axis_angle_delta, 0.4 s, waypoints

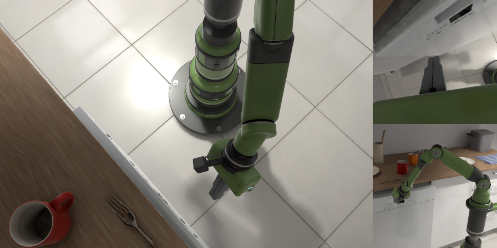R 410 385 824, 55 16 -82, -15 -95 -28, 0. Camera 481 394 1593, -18 -22 -96, -74 67 -2

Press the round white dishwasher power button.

position: 0.4 2.6 -2.4; rotation: -0.60 -0.66 0.44 14.7
